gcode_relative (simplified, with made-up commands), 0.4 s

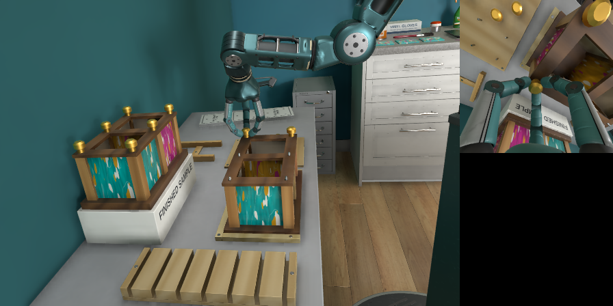R 346 366 155, 0 1 -100, -88 48 1, 20, tips 0 -20 151, 15 9 151, -15 9 151. Base. Camera -560 735 525, 86 -30 -40, -37 -92 -11

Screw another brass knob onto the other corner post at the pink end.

G91 G1 X0.4 Y-0.4 Z0.0 A-0.2 B-0.1 C-18.4 S24.4
M100 (thumb) 0.0 -8.6 2.8
M100 (index) 10.0 6.1 4.4
M100 (middle) -10.0 6.1 4.5
